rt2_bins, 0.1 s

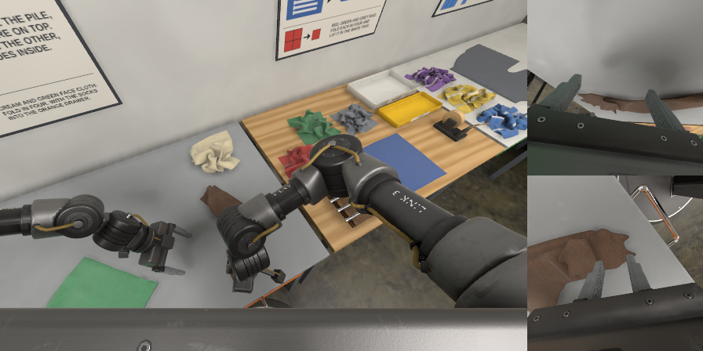R 266 61 873, 6 13 -99, -100 6 -5, 35. L 322 241 878, 0 -50 -86, 100 0 0, 100. Base. Head 0 54. Camera 123 0 1560, 58 0 -81, 0 -100 0

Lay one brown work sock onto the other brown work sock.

0 127 128 126 128 128 128 174 128 128 128 128 128 128 24 128 128 128 128 128
